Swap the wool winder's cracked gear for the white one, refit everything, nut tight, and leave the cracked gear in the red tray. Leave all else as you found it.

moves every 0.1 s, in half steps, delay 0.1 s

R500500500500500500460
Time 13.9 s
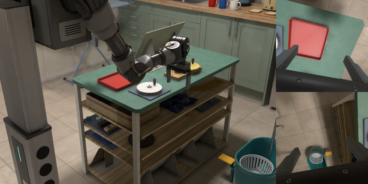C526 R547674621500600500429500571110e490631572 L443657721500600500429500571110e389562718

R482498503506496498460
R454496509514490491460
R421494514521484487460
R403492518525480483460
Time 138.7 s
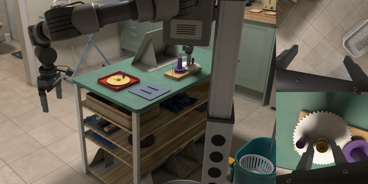C526 R582698763500600500484500401040e582568740 L409657541500600500477500403110e440563496

R500500500500380500500e490500503
R500500498500380500500
R498500500502380500500
R502500500502382500500
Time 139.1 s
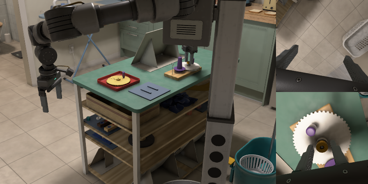C526 R582698763500600500558500419040e581568740 L409657541500600500477500403110e440563496

R500500500500382500500
R500500500500382500500
R500500500500382500500
R500500500500380500500
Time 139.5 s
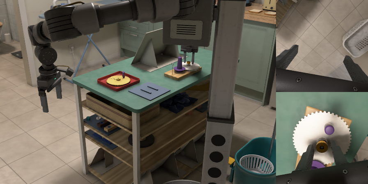C526 R582698763500600500598500482040e580568740 L409657541500600500477500403110e440563496

R500500500500382500500
R500498500500382500500
R500498500500382500500
R500498500500380500500
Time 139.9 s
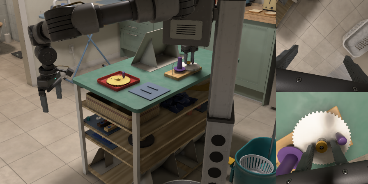C526 R582698763500600500583500556040e580568740 L409657541500600500477500403110e440563496

R502500498500380500500
R500500498500380500500
R498500500500380500500
R500500500500382500500
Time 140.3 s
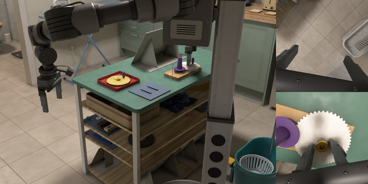C526 R582698763500600500519500598040e580568740 L409657541500600500477500403110e440563496

R502500500500382500500
R500500500500396500500
R500502500500422500500
R500504500500452500500
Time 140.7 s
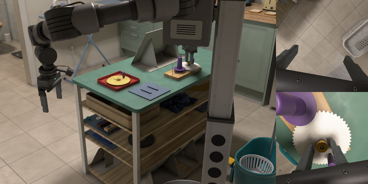C526 R582698763500600500449500586040e579568740 L409657541500600500477500403110e440563496

hold
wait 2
R500500498500500500460
hold
hold
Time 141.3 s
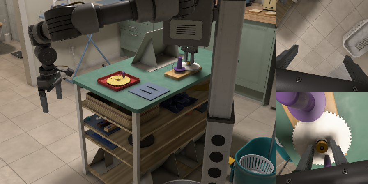C526 R582698763500600500437500578040e579569740 L409657541500600500477500403110e440563496

hold
hold
hold
R500500500500508500500
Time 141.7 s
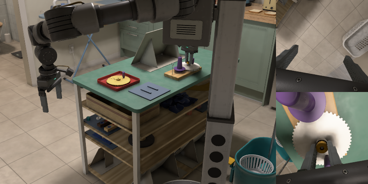C526 R582698763500600500437500578025e579569740 L409657541500600500477500403110e440563496

R500500500500544500500
R500500500500586500500
R500500500500614500500
R500500500500622500500e496500500
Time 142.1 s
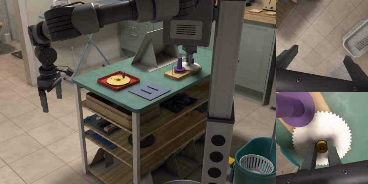C526 R582698763500600500467500595025e579569740 L409657541500600500477500403110e440563496

R500498500500624500500
R500498500500622500500
R500498500500624500500
R500498500500624500500
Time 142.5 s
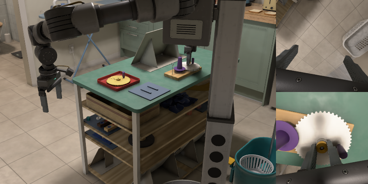C526 R582698763500600500545500589025e579569740 L409657541500600500477500403110e440562496

R500498500500622500500
R500498500500622500500
R500498500500622500500
R500498500500622500500
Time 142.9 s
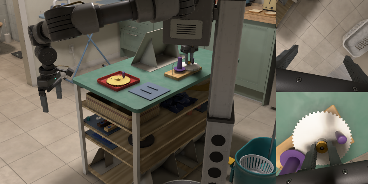C526 R582698763500600500596500529025e580569740 L409657541500600500477500403110e440562496

R500498500500622500500
R500498500500622500500
R500498500500622500500
R500498500500622500500
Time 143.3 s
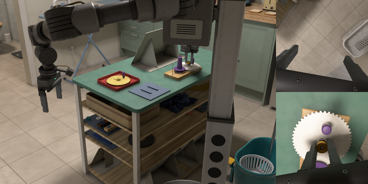C526 R582698763500600500588500452025e581569740 L409657541500600500477500403110e440562496

R500498500500622500500
R500498500500622500500
R500498500500624500500
R500498500500624500500
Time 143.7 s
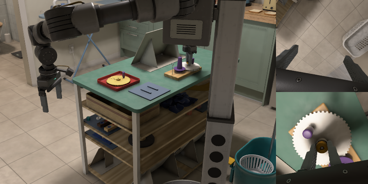C526 R582698763500600500527500404025e581569740 L409657541500600500477500403110e440562496

R500498500500622500500
R500498500500622500500
R500498500500622500500
R500498500500622500500e494500502
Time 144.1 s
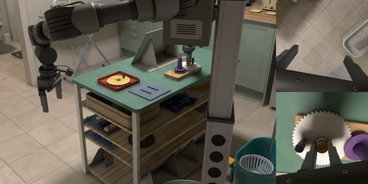C526 R582698763500600500449500414025e582569740 L409657541500600500477500403110e440562496

R500498500500622500500
R500498500500616500500
R500498500500578500500
R500498500500536500500
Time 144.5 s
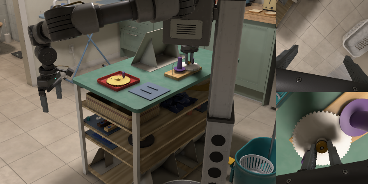C526 R582698763500600500404500473025e582569740 L409657541500600500477500403110e440562496

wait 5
R500496500
hold
hold
R500496500500500500515
hold
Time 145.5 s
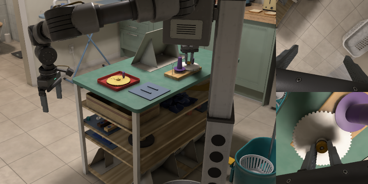C526 R582698763500600500402500481025e582569740 L409657541500600500477500403110e440562496

hold
hold
hold
hold
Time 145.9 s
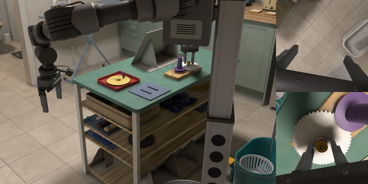C526 R582698763500600500402500481040e582569740 L409657541500600500477500403110e440562496

R500500500500476500500
R500500500500434500500
R500498498500396500500
R500498498500380500500
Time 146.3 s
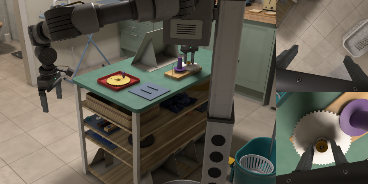C526 R582698763500600500410500457040e582569740 L409657541500600500477500403110e440562496

R500500500500376500500
R500500500500376500500
R502500500500378500500
R500500500500378500500
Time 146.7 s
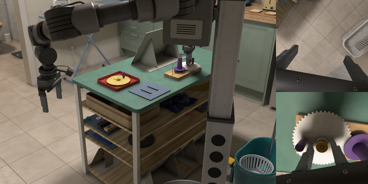C526 R582698763500600500469500405040e581569740 L409657541500600500477500403110e440562496

R500500500502378500500
R500500500502378500500
R502498500500378500500
R500498500500378500500
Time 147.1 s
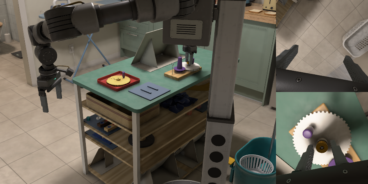C526 R582698763500600500546500411040e581569740 L409657541500600500477500403110e440562496

R500500500500378500500
R500500500502376500500
R500500500500378500500
R500500498500376500500
